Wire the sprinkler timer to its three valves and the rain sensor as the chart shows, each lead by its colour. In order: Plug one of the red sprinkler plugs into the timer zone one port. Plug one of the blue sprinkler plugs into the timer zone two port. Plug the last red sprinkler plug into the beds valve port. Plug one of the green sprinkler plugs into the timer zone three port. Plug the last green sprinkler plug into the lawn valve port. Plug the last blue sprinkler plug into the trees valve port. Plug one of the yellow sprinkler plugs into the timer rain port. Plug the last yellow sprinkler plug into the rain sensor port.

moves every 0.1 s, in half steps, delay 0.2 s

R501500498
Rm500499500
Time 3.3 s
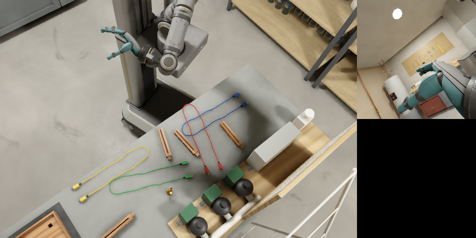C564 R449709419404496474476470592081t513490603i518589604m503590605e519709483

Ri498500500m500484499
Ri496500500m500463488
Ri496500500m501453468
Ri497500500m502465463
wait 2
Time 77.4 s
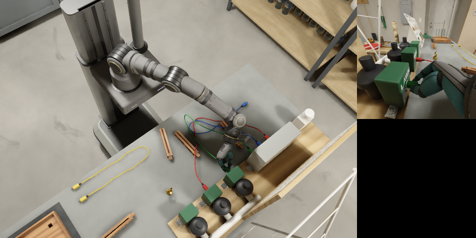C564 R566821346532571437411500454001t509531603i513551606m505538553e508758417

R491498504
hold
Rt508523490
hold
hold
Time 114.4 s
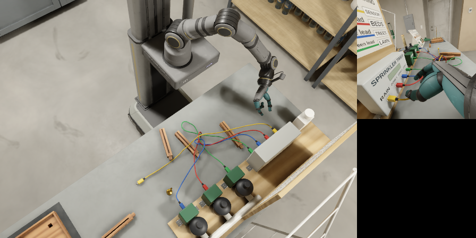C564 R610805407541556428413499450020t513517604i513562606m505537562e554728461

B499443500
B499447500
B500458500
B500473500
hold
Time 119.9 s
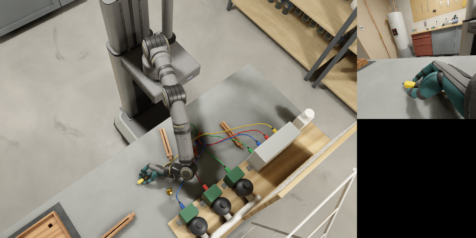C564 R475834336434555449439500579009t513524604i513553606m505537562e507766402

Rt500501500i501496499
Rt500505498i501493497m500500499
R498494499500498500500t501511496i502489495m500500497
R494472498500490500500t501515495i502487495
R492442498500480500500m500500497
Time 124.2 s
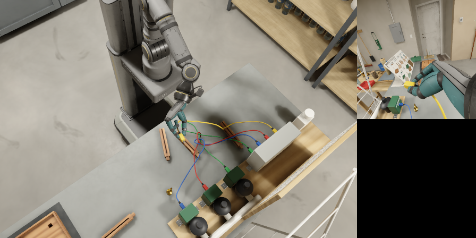C564 R513750355533555423408500461004t513527604i513548606m505538553e487705470

B501546500
B501554500
B501561500
B500567500
B500571500
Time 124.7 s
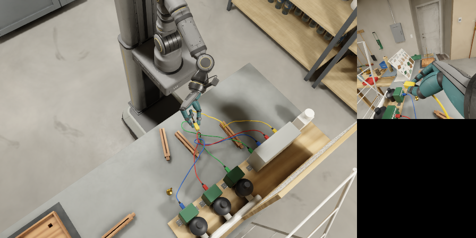C564 R530750368533555423408500461004t513527604i513548606m505538553e505705485

B500575501
B501576501
B501577500
B501576500
B501574500
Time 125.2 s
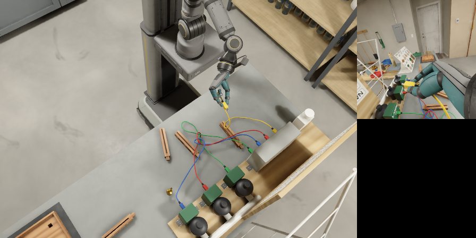C564 R558749392533555423408500460004t513527604i513548606m505538553e533705507

B501570500
B500565500
R499500498 B500559500
B500552500
B501544500
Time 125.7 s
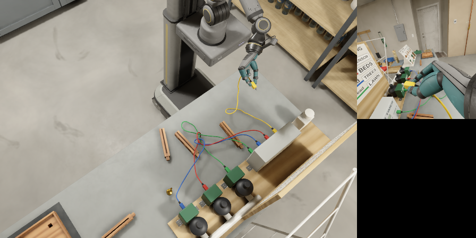C564 R586750413533555423408500461004t513527604i513548606m505538553e560705529

B501536500
B500526500
B500516500
hold
hold
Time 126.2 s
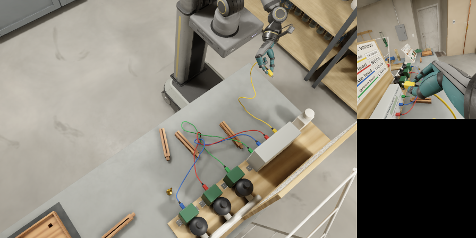C564 R601749425533555423408500461004t513527604i513548606m505538553e572705539

hold
hold
hold
hold
hold
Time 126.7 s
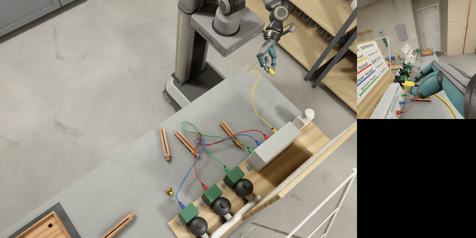C564 R601749425533555423408500461004t513527604i513548606m505538553e573705539

hold
hold
hold
hold
hold
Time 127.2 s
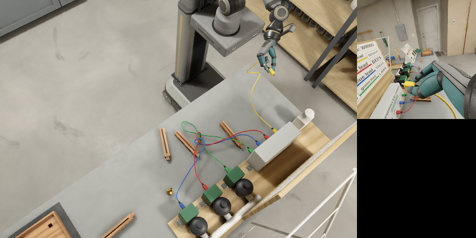C564 R601749425533555423408500461004t513527604i513548606m505538553e573705539

R516526501500498500500
R532556503500494500500
R552590507500492500500
R560604507500490500500
R566614508500490500500
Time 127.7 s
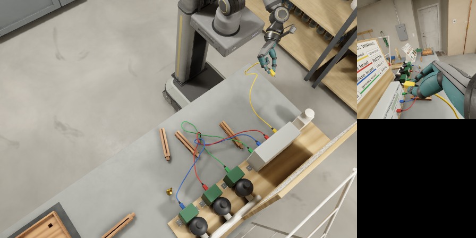C564 R604755426534555424409500459004t513527604i513548606m505538553e575705536

R566616508500488500500
R566616510500488500500
R566614510500488500500
R566614510500490500500
R566614508501490498500
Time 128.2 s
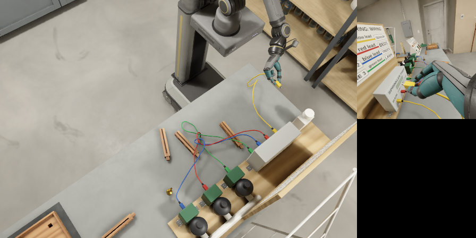C564 R618780428540554426412499452004t513527604i513548606m505538553e586707522

R566616508501490498500
R567614507501488498500
R565606498502490501500
R562594488502490501500
R556578472500492500500t503513496
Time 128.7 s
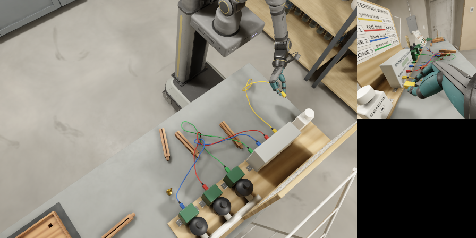C564 R633805430546554430416500445004t513527604i513548606m505538553e602718506

R551562460500492500500
R539544457
R527528464500496500500
R515514477
R508506488
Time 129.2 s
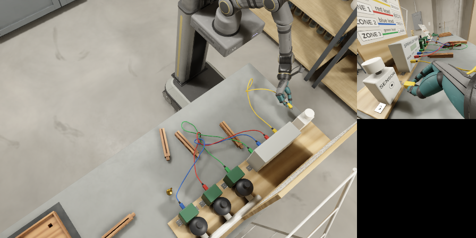C564 R645820423549555432419500441004t514527604i513548606m505538553e611731497

hold
hold
hold
hold
hold
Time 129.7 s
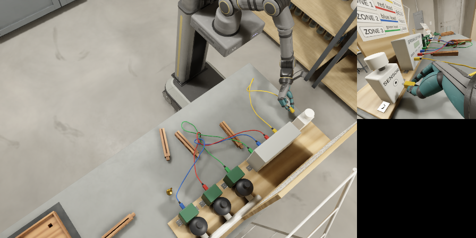C564 R646821421550555433420500440004t514527604i513548606m505538553e611732496

R498498499
hold
Rt500513496
R498498499
hold
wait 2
